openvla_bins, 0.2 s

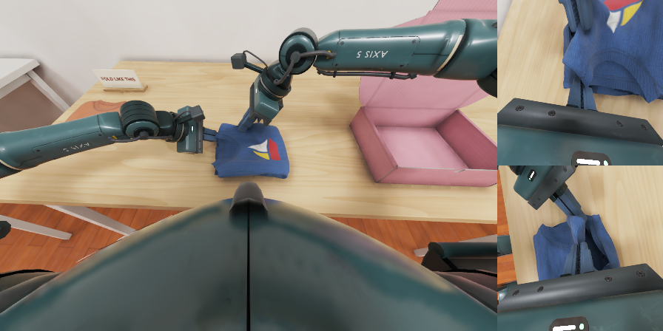R -15 -106 447, -50 46 73, 2 -84 54, 4. L -90 -85 498, 61 2 79, -1 100 -3, 2. Base. Head 0 55. Camera 1167, 0 -57 -82

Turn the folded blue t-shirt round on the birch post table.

128 128 128 128 128 128 3 128 128 128 129 128 128 0 128 128 128 128 128
